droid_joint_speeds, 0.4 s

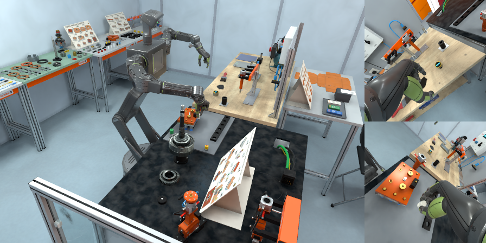R joints 94 51 -102 75 131 -70 -75, 516 -258 1004, -1 -1 -100, 2 100 -1, 10, tips 15 32 125, 24 57 126, 6 56 125, -10 42 56, -22 42 51. L joints 82 113 -76 134 89 -56 14, 316 397 1067, 0 0 -100, -99 17 0, 34, tips 15 -13 124, 15 -80 125, 6 -43 74, -10 -40 66, -21 -39 60. Torso joints 469. Base. Camera 940 -1588 1834, -31 78 -54, 92 39 3

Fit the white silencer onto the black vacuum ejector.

[0.20, 0.04, -0.13, 0.73, -0.15, 0.41, 0.63, 1.00, -0.003, -0.004, 0.000, 0.000, 0.000, 0.000, 0.000, 0.000, 0.000, 0.000, 0.003, -0.001, 0.000, 0.000, 0.000, 0.00, -0.01, 0.01, 0.00, 0.00, -0.01, 0.00, 0.65, 0.000, 0.000, 0.000, 0.000, 0.000, 0.000, 0.000, 0.000, 0.000, 0.000, 0.000, 0.000, 0.000, 0.000, 0.000, -0.003, 0.000, 0.000, 0.000]
